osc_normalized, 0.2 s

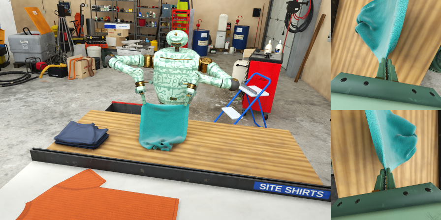R 431 -179 1035, 26 29 -92, 95 12 30, 4. L 396 118 1036, 33 -22 -92, -94 -13 -31, 4. Base. Camera 2019 206 1697, -91 -13 -40, -16 99 3

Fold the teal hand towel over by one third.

[0.083, 0.028, 0.218, 0.011, -0.078, -0.029, 0.94, 0.115, 0.032, 0.223, 0.010, -0.078, -0.036, 0.96, 0.000, 0.000, 0.000]
